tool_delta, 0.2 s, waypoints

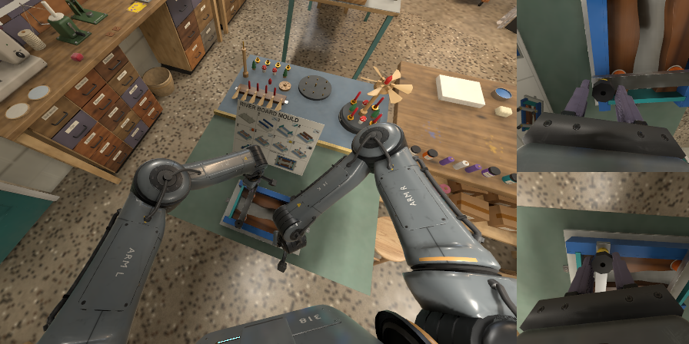R 102 766 18, 0 100 0, -99 0 11, 34. L -21 783 266, 0 100 0, -57 0 -82, 46. Base. Head -12 67. Camera 1706, 0 92 39, 100 0 0

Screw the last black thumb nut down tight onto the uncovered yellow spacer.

R500500504500500500466 L500500500500500477500 B500500500
